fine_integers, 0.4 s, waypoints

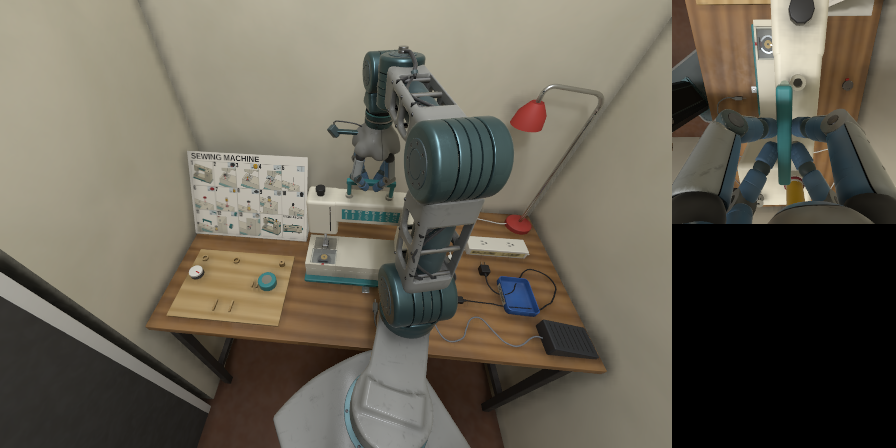R 483 -202 1075, 0 1 -100, 23 -97 -1, 22, tips 0 -20 157, 21 0 157, 0 22 157, -20 0 157. Base. Head -26 47. Camera 11 127 1533, 61 -30 -74, -44 -90 0
48276,-20212,107475,-31152,-3574,-71,2237,0,-1987,15665,2116,0,15705,0,2150,15661,-1987,0,15681,0,0,0,-4546,8259

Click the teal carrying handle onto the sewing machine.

48430,-20233,107021,-31223,-3577,-2,778,0,-581,14948,-193,0,14465,300,50,14561,56,0,14579,6,0,3,-4546,8260
